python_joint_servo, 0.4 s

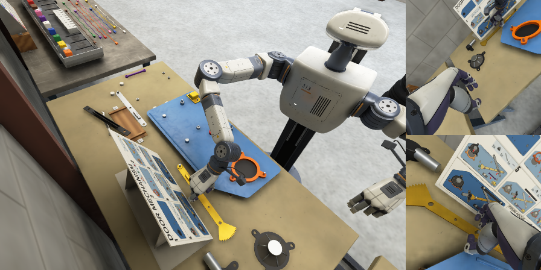R joints 97 27 -110 86 59 -66 85, 671 -131 15, 0 0 -100, 97 -26 0, 23, tips 16 21 106, 16 73 107, 6 44 74, -10 40 66, -22 39 60. L joints 73 87 -53 132 90 -71 21, 419 300 164, 0 0 -100, -91 42 0, 27, tips 15 -26 124, 24 -67 126, 6 -67 125, -10 -40 66, -21 -39 59. Torso joints 616. Base. Camera 979 69 826, -52 -37 -77, -64 77 6
right.servo_j([1.688, 0.476, -1.915, 1.498, 1.025, -1.157, 1.488])
right.gripper.move(0.023)
right.move_thumb(0.016, 0.021, 0.106)
right.move_index(0.016, 0.073, 0.107)
right.move_middle(0.006, 0.044, 0.074)
right.move_ring(-0.010, 0.040, 0.066)
right.move_little(-0.022, 0.039, 0.060)
left.servo_j([1.274, 1.526, -0.918, 2.296, 1.577, -1.239, 0.367])
left.gripper.move(0.027)
left.move_thumb(0.015, -0.026, 0.124)
left.move_index(0.024, -0.067, 0.126)
left.move_middle(0.006, -0.067, 0.125)
left.move_ring(-0.010, -0.040, 0.066)
left.move_little(-0.021, -0.039, 0.059)
torso.move(0.616)
base.move(0.000, 0.000, 0.000)

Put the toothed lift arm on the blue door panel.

right.servo_j([1.644, 0.466, -1.924, 1.470, 0.991, -1.128, 1.501])
right.move_little(-0.021, 0.039, 0.059)
left.servo_j([1.273, 1.512, -0.920, 2.286, 1.571, -1.246, 0.368])
left.move_index(0.024, -0.067, 0.125)
